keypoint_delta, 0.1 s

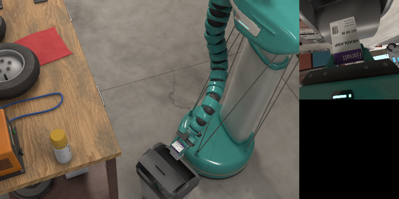R 221 1808 940, -58 64 -51, 66 0 -75, 59. Camera 2428, 4 82 57, 100 -4 0

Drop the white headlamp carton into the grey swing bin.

R509518503505501495500500502
